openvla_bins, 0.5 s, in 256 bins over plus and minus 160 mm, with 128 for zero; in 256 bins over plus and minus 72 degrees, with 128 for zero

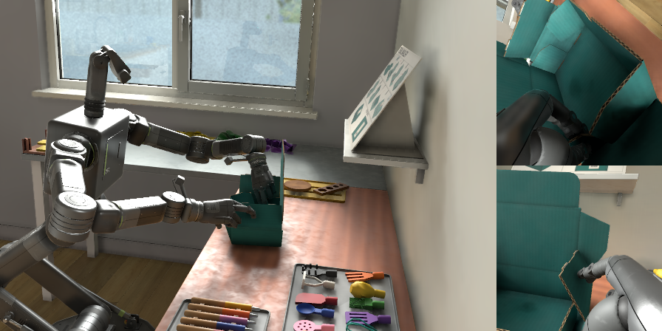R -39 164 1588, 44 49 75, 89 -36 -29, 96, tips 15 -11 123, 23 102 125, 6 104 125, -10 40 66, -21 39 60. L 59 140 1840, 29 90 31, 2 -33 94, 0, tips 15 -40 124, 23 -52 126, 6 -52 124, -10 -43 56, -22 -42 51. Base. Camera 731, 4 -95 -30

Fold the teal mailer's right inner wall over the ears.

129 124 156 108 136 134 255 128 128 128 128 129 128 128 128 128 128 128 128 128 128 128 128 128 128 128 128 128 0 128 128 128 128 128 128 128 128 128 128 128 128 128 128 128 128 128 128
